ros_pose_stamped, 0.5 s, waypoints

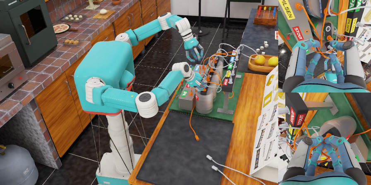R 577 -34 200, 51 40 -76, -86 23 -46, 7, tips 0 -13 124, 10 0 122, 0 7 121, -10 0 123. L 536 130 282, 41 -21 -89, 83 48 27, 35, tips 0 25 123, 24 0 123, 0 -24 123, -25 0 123. Base. Camera 621 -1337 1138, -25 77 -59, 97 23 -11
right_pose: {position: {x: 0.5775, y: -0.0341, z: 0.1999}, orientation: {x: -0.620, y: 0.705, z: -0.020, w: 0.344}}
right_gripper: {position: 0.0067}
right_thumb: {thumb_x: 0.0000, thumb_y: -0.0128, thumb_z: 0.1240}
right_index: {index_x: 0.0097, index_y: 0.0000, index_z: 0.1217}
right_middle: {middle_x: 0.0000, middle_y: 0.0074, middle_z: 0.1213}
right_ring: {ring_x: -0.0098, ring_y: 0.0000, ring_z: 0.1233}
left_pose: {position: {x: 0.5358, y: 0.1301, z: 0.2818}, orientation: {x: 0.510, y: 0.827, z: 0.017, w: 0.238}}
left_gripper: {position: 0.0354}
left_thumb: {thumb_x: 0.0000, thumb_y: 0.0246, thumb_z: 0.1231}
left_index: {index_x: 0.0241, index_y: 0.0000, index_z: 0.1228}
left_middle: {middle_x: 0.0000, middle_y: -0.0242, middle_z: 0.1229}
left_ring: {ring_x: -0.0253, ring_y: 0.0000, ring_z: 0.1235}
base: {forward: 0.0000, left: 0.0000, turn_left: 0.000}

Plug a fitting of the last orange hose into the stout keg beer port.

right_pose: {position: {x: 0.5775, y: -0.0311, z: 0.2026}, orientation: {x: -0.620, y: 0.705, z: -0.020, w: 0.343}}
right_gripper: {position: 0.0000}
right_thumb: {thumb_x: 0.0000, thumb_y: -0.0023, thumb_z: 0.1185}
right_index: {index_x: -0.0012, index_y: 0.0000, index_z: 0.1157}
right_middle: {middle_x: 0.0000, middle_y: -0.0012, middle_z: 0.1167}
right_ring: {ring_x: 0.0037, ring_y: 0.0000, ring_z: 0.1158}
left_pose: {position: {x: 0.5365, y: 0.1307, z: 0.2815}, orientation: {x: 0.510, y: 0.826, z: 0.021, w: 0.240}}
left_gripper: {position: 0.0356}
left_thumb: {thumb_x: 0.0000, thumb_y: 0.0244, thumb_z: 0.1231}
left_index: {index_x: 0.0244, index_y: 0.0000, index_z: 0.1229}
left_middle: {middle_x: 0.0000, middle_y: -0.0244, middle_z: 0.1231}
base: {forward: 0.0004, left: 0.0000, turn_left: 0.001}
